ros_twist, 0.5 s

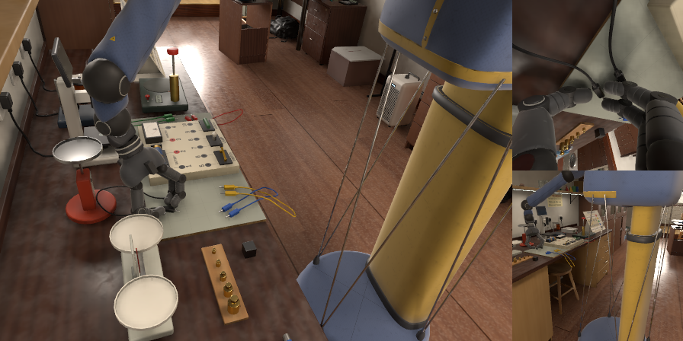R 733 12 779, -39 16 -91, -73 -66 20, 15, tips 0 -20 158, 15 18 160, -15 18 160. Base. Camera 734 730 1431, -24 -77 -59, -97 24 9

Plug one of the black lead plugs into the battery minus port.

twist: {linear: {x: 0.000, y: 0.000, z: -0.005}, angular: {x: 0.00, y: 0.00, z: -0.01}}
gripper: {position: 0.005}
thumb: {thumb_x: 0.000, thumb_y: 0.000, thumb_z: 0.000}
index: {index_x: 0.000, index_y: -0.011, index_z: 0.001}
middle: {middle_x: 0.000, middle_y: -0.011, middle_z: 0.000}
cmd_vel: {linear: {x: 0.000, y: 0.000}, angular: {z: 0.000}}
